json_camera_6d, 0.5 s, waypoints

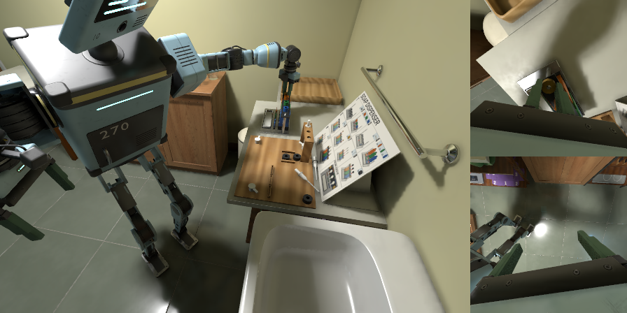R -369 103 445, 17 74 65, 8 64 -76, 110. L 293 -363 1250, 2 76 65, 58 52 -63, 25. Base. Camera 657, -1 -77 -64
{"right": {"position": [-0.369, 0.103, 0.445], "rotation": [0.982, -0.183, -0.050, 0.081, 0.644, -0.761], "gripper": 0.110}, "left": {"position": [0.293, -0.363, 1.250], "rotation": [0.814, -0.389, 0.432, 0.581, 0.519, -0.627], "gripper": 0.025}, "base": [0.000, 0.000, 0.000]}

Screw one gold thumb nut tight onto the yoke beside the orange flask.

{"right": {"position": [-0.369, 0.103, 0.445], "rotation": [0.982, -0.182, -0.049, 0.081, 0.644, -0.761], "gripper": 0.110}, "left": {"position": [0.293, -0.361, 1.251], "rotation": [0.909, -0.284, 0.306, 0.417, 0.582, -0.698], "gripper": 0.022}, "base": [0.000, 0.000, 0.000]}
